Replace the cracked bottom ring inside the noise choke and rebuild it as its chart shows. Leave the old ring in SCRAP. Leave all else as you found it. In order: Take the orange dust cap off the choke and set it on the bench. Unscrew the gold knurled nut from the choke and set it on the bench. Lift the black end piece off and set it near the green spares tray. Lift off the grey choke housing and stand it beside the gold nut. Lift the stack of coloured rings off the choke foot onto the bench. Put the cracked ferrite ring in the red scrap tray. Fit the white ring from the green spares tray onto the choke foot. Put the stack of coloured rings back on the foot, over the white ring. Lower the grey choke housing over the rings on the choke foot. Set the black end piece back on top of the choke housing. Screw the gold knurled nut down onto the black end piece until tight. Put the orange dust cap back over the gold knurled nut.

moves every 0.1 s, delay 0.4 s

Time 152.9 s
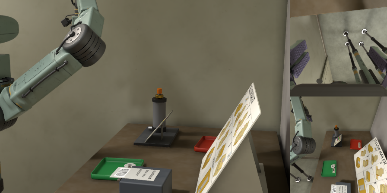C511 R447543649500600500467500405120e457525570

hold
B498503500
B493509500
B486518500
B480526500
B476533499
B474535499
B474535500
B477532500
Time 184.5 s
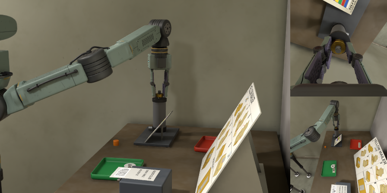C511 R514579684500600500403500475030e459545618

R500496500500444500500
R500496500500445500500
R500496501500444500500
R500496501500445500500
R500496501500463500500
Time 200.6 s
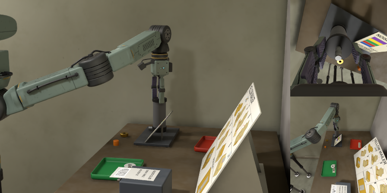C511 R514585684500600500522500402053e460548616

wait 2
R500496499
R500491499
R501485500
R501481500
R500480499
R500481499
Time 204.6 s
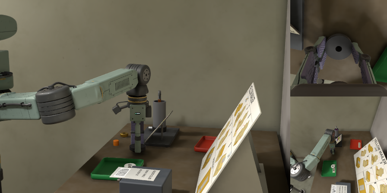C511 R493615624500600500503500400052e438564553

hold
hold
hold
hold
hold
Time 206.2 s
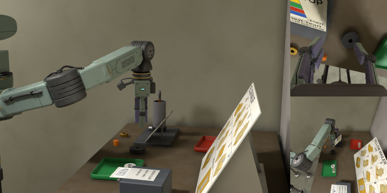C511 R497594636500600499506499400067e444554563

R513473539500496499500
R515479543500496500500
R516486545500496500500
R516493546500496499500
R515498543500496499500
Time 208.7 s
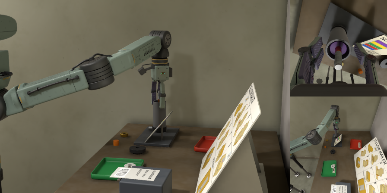C511 R514591684500600500522500402067e461551614

R500500500500500500476
hold
hold
hold
hold
hold
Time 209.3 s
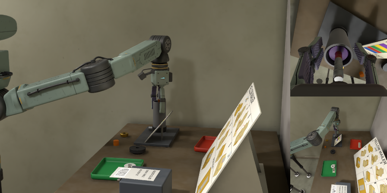C511 R514594684500600500522500403067e462553613

hold
R500500500500500500492
hold
hold
R500500500500500500504
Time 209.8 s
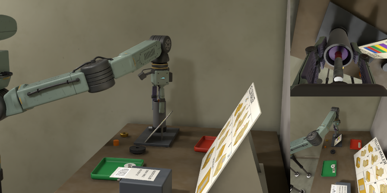C511 R515594684500600500522500403050e462553613

hold
hold
R500495500
R500489500
R499479500
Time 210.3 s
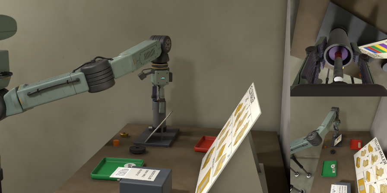C511 R515594684500600500522500402049e462553613

R499471500
R500466501
R500464500
R500462500
R499462500
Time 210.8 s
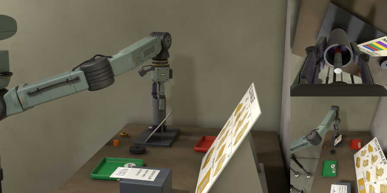C511 R515590684500600500522500402049e461551614

R500462500
R500464500
R500471500
R500479500
R500489500
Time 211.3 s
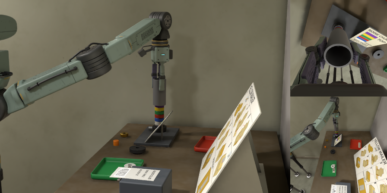C511 R514570684500600500522500403049e457542622

R500497500
hold
hold
R492499495
R484498488
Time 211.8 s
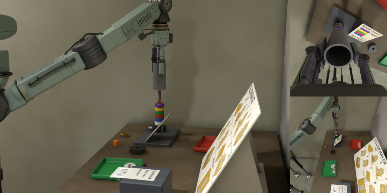C511 R514556684500600500522500402049e453535631

R474502479501501500500
R465511475
R465524475500501501500
R467536477500501501500
R470542479
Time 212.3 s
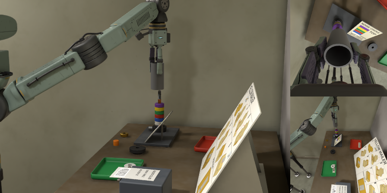C511 R511556681501600499522499403049e454535624

R471544479500501501500e496517457
R472543480e494517461
R474542482501501502500e494518465
R478540484e495519471
R483536487500501501500
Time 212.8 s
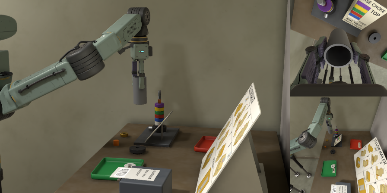C511 R494570669502600500521500402049e454540594

R489532493
R496527498
R499520500
R501512500
R500505500
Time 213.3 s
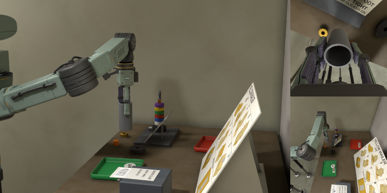C511 R481593660500600500519500402049e451549576

R500502500500500500515
hold
R500501500
hold
hold
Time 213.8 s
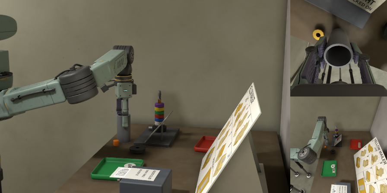C511 R480602660500600500519500402049e451554575

hold
R500491500
R500481500
R500469501500500499500
R503460503500500497489
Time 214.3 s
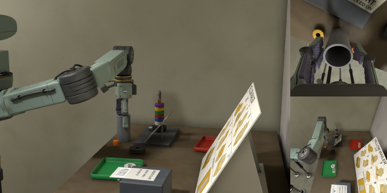C511 R480602660500600500519500402065e451554575

R511461511501499493500
R520469520503499487500
R524480524504499484500
R526489526504499482500
R527496526504499482500e505499512
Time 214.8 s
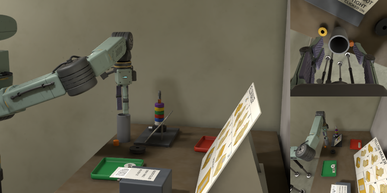C511 R481588661504600501519500402062e450548576

R526500526504499482500e510511512
R527506525504499483500e511515511
R526511522503499485500
R520515515502499490500
R513516507
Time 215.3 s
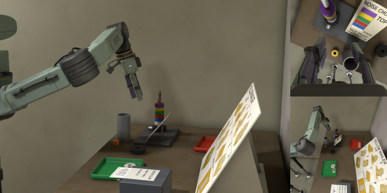C511 R495580674533594507521500402054e451542584

R507511502
hold
hold
R503507500
R507514501
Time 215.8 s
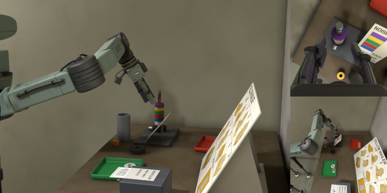C511 R505586682549587511522500402054e455548588

R510519502
R511520502
R511520503
R511520502
R510517502
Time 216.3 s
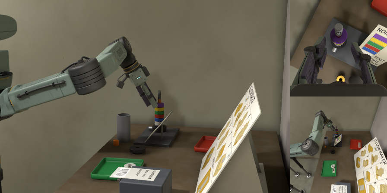C511 R507590682549587511522500402054e456550588

R509514502
R505508501
hold
hold
R499500500500500500476
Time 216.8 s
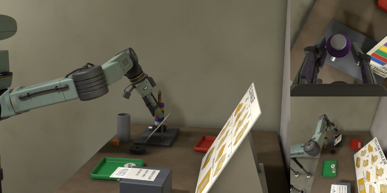C511 R513600683549587511522500402054e458555590

hold
R500500500
hold
hold
hold
hold
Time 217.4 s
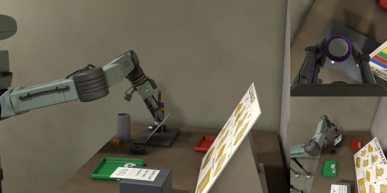C511 R514602684549587511522500402048e459556590

R500500500500500500494
hold
hold
hold
hold
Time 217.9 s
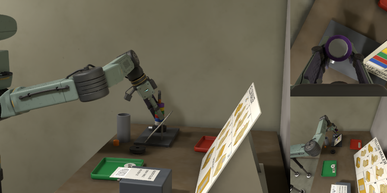C511 R514602684549587511522500402034e459556590

R500495500
R500487500
R500475500
R500467500
R500463500e497485506
R500460500e497485507
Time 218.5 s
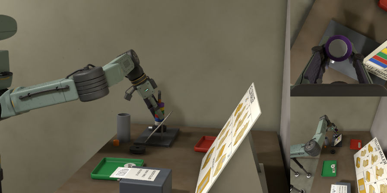C511 R514601684548587511522500402033e459556590

R500458500
R500460500
R500466500
R500476500e500496507
R500487500e502502505
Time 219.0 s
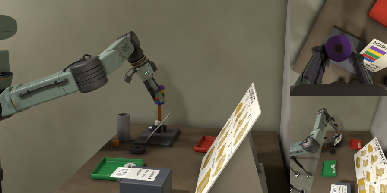C511 R514582684548587511522500402033e457549592

R500496500
hold
hold
R491498501
R482498503500499500500
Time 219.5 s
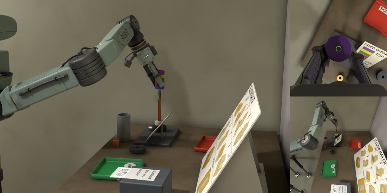C511 R514569684548587511522500402033e456544595

R473505506
R469517507499498500500
R472529506
R478535505500498501500
R481538504
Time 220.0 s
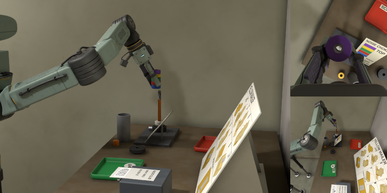C511 R509569685549587512523500403033e455543595

R480539504500499500500e506518496
R480538504500499500500
R480538505500498500500
R483536504
R485534503
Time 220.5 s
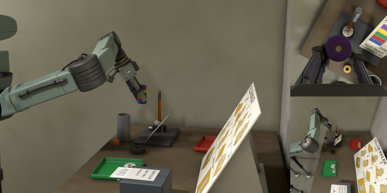C511 R496587688548587512525500403033e456547592

R491532502500499501500
R496527501
R499518500
R499511500
R500505499
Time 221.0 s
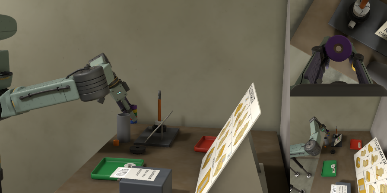C511 R486607690548586513527499404033e459556591

R500502499
R500500500
R500501500500500500517
hold
hold
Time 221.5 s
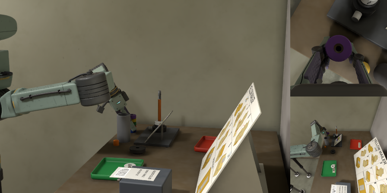C511 R486615690548587513528499404033e460560591

hold
hold
hold
hold
hold
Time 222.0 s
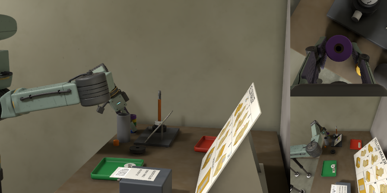C511 R486615690548587514528500404051e460560591

R496493499
R491483497
R485471495e496488496
R483464494500501500503e495485496
R496461492
R514461490500502500500
R531466489500503500500
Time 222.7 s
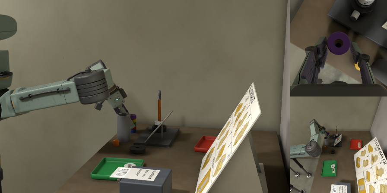C511 R484610689548587514528499404051e459558591

R541473489500503500500
R544482490500503500500
R541490493500503500500
R530502497e504508504
R518510500
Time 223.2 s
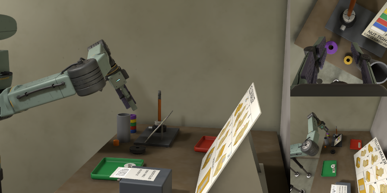C511 R489591684548587512525500403054e456550587

R508510501
hold
hold
hold
R504506501
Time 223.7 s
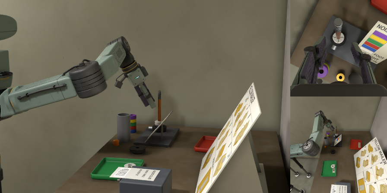C511 R505590682548587511522500402054e457552588

R507513501
R510518502
R511520502
R511520502
R511520502
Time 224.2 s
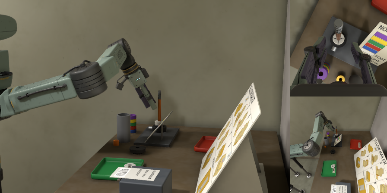C511 R506592682549587511522500402054e457553588

R510517503
R508514502
R504508501
hold
R500500500
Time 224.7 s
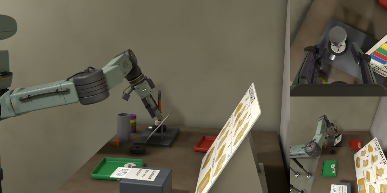C511 R512602683548587510522500402054e459558590

R500500500500500499476
hold
R500500500500500500500
hold
hold
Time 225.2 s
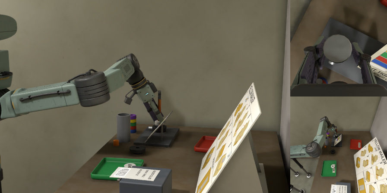C511 R514605683549587511522500402054e460560590

hold
hold
R500500500500500500495
hold
hold
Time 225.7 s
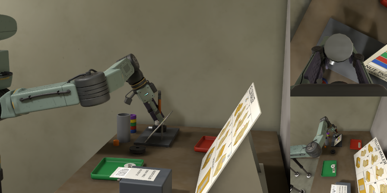C511 R514605684549587511522500402034e460560590

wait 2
R500495500
R500489500500500501500
R500480500
R500473500
R500468500
